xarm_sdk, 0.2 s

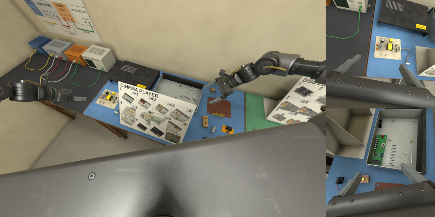R 459 -357 156, 10 57 -82, 99 -17 0, 110. L 570 432 176, 47 -33 -82, -58 -81 0, 110. Base. Camera 115 -11 701, 47 -8 -88, -17 -99 0
right.set_servo_cartesian([459.4, -357.3, 156.1, -179.9, -35.1, 80.1])
right.set_gripper_position(850)
left.set_servo_cartesian([570.2, 431.7, 175.5, 179.9, -35.1, -35.4])
left.set_gripper_position(850)
base.move(0.0, 0.0, 0.0)

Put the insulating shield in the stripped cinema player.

right.set_servo_cartesian([459.1, -356.8, 156.4, -179.9, -35.1, 80.1])
left.set_servo_cartesian([569.8, 432.1, 175.7, 179.9, -35.2, -35.4])
base.move(0.0, 0.0, -5.7)
